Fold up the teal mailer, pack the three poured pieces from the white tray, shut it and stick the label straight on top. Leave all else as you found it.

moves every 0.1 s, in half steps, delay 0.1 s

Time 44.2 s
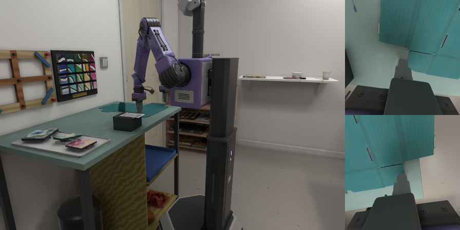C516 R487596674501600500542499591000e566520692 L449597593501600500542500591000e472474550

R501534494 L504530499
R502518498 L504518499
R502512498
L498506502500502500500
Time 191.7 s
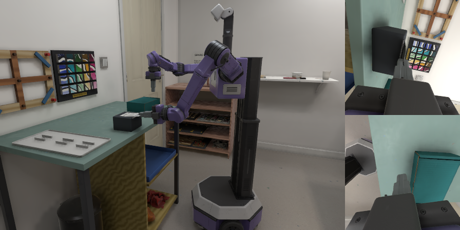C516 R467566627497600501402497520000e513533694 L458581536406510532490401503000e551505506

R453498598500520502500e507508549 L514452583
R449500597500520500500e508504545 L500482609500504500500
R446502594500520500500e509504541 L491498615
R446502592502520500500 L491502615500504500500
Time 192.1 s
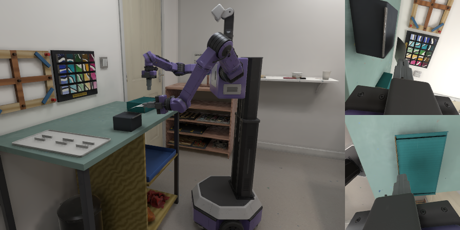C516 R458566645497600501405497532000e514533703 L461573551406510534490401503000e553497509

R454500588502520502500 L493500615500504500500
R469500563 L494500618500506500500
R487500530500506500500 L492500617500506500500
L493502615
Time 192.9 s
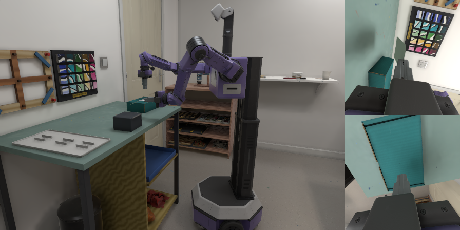C516 R450566659497600502409497542000e516533709 L457573594408510538491401504000e531500527

L493502615500506500500
L493502615
L496502616500504500500
L501500615500504500500
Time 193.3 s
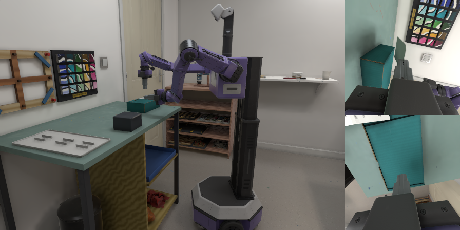C516 R450566659497600502409497542000e516533709 L456574616409510541491401504000e522502542

L505500616
L511500615
L515500614
L520498613
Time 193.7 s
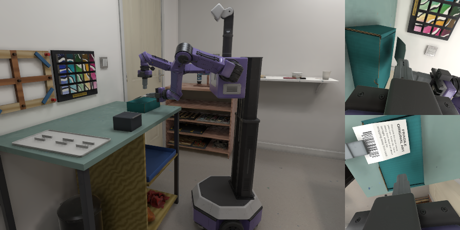C516 R451566660497600502409497542000e516533709 L457574638410510542491401504000e517505558

L519498607
L515498571
L507500532
hold
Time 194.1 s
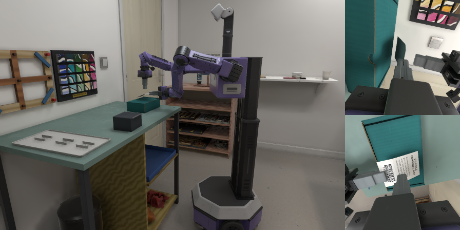C516 R451566660497600501409497542000e516533709 L460574655410510542491401504000e515508572

hold
hold
L496510501
L491520502
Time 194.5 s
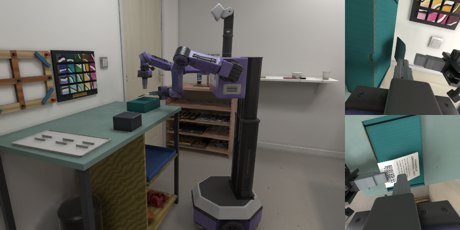C516 R451566659497600502409497542000e516533709 L460574655410510542491401504000e515509573

L491524502
R500506498 L496522499
R500538498500502500500e503528503 L504522499
R500574498e505548503 L509526496
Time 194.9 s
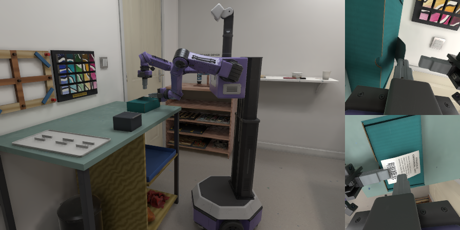C516 R450567659497600501409497542000e516533709 L459578655410510542491401504000e515512574

R500592498e507554504 L509528496
R500584498e509548504 L505526497
R500564500 L502518498
R500544500
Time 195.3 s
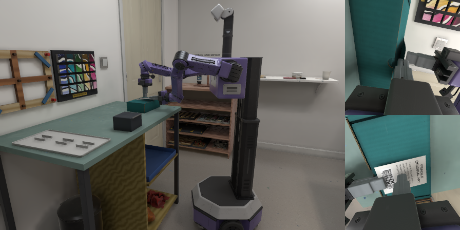C516 R451583659497600502410497543000e517542710 L460583655410510542491401504000e514515575

R500522500 L502496498
R500518500 L502490498500500500513
L507488497
L518494492
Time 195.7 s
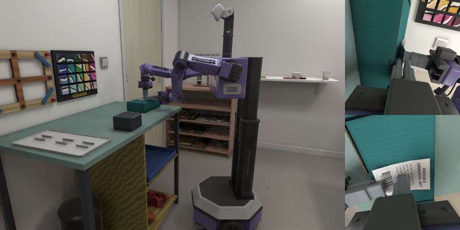C516 R451586659497600502410497543000e517544710 L460582655410511542490401505012e514515575

L535500483500500500500
R498504500 L546494476
R498496500 L551478475
R498486500 L548462476
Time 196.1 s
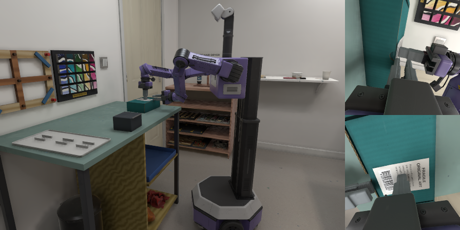C516 R451586659497600502410497543000e517544710 L467581651410511542490401505013e515512574

R500482500 L532448485
R502486500500500500540 L521440490500500500540
R502504500500500500540 L512436494500500500540
R500520500500500500536 L509440496500500500540
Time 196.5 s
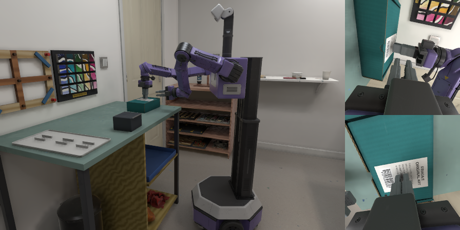C516 R451584659497600502410497543021e517543710 L473571648410511542490401505028e517504571

R500522500e502516498 L504460499500500502527
R498510500 L502482500
R500496500 L502496500500500500500
R500488500
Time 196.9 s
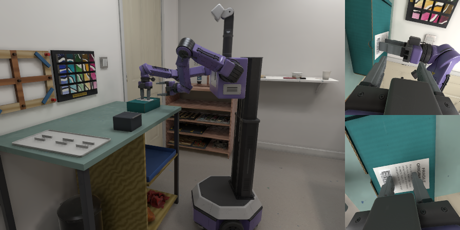C516 R451586659497600502410497543042e517544710 L474565648410511542491401505070e519498567

R500482500 L498500500
R500486500500500500540
R500504500500500500540
R500522500500500500540
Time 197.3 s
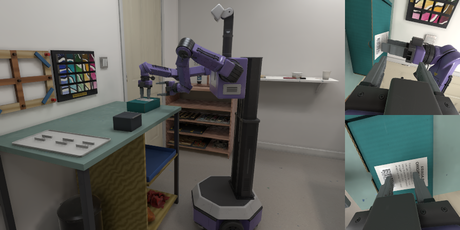C516 R451584659497600501410497543062e517543710 L474565648410511542490401505070e519498567

R500522500500500500511
R500506500
R500484500e500500498
R500460500
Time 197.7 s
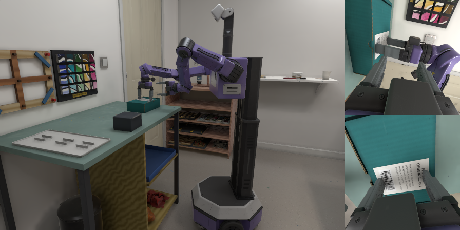C516 R451586659497600501410497543089e517544710 L474565648410511542490401505070e519498567

R500432500
R500418500
R502414500e493450496
R502418498e492456490
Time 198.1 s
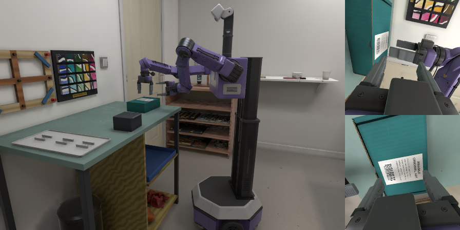C516 R450574659497600501410497543089e516539710 L474565648410511542490401505070e519498567

R500446500
R500474500
hold
R500500500
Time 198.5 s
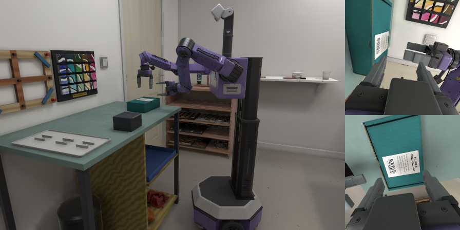C516 R451565659497600501410497543089e516533709 L474565648410511542490401505070e519498567

hold
hold
hold
hold
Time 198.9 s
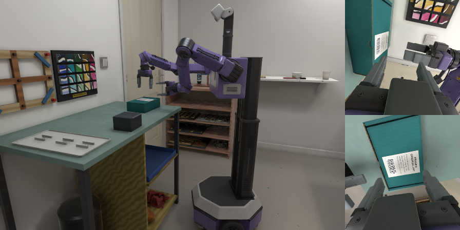C516 R451565659497600501410497543089e516533709 L474565648410511542490401505070e519498567

hold
hold
hold
hold
